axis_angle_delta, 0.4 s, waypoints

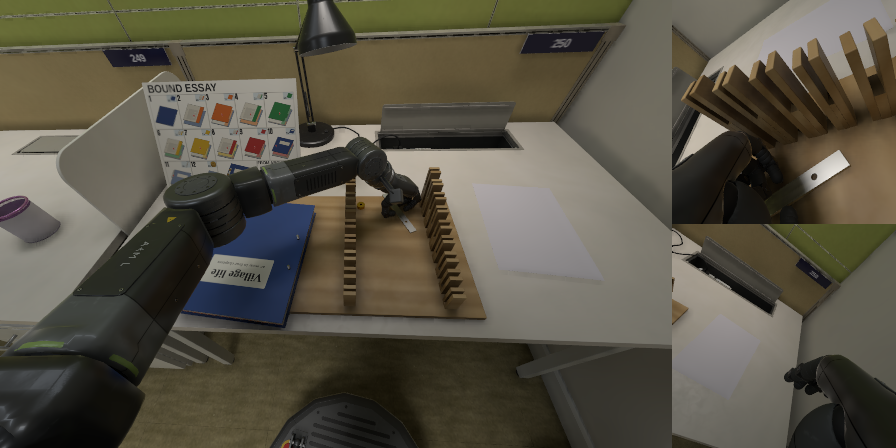R 370 -479 384, 0 0 -100, 100 0 0, 96, tips 15 -12 123, 21 106 124, 4 106 125, -13 107 122, -28 104 102. L 632 -31 8, 0 0 -100, -56 83 0, 13, tips 17 -27 107, 17 -67 108, 6 -43 74, -10 -41 66, -21 -39 59. Base. Head 13 40. Camera 164 16 498, 62 17 -76, 22 -98 -4

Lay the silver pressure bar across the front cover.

right position: 0.0 0.0 0.0; rotation: -0.52 0.85 0.11 0.2
left position: 0.0 0.0 0.0; rotation: 0.19 -0.55 0.81 0.1; gripper: 0.5; thumb: 0.0 -0.4 -0.1; index: 0.1 0.9 0.0; middle: 0.0 0.0 0.0; ring: 0.0 0.1 -0.1; little: 0.0 0.0 0.0
base: 0.0 -0.1 0.0
head: 0.1 0.0
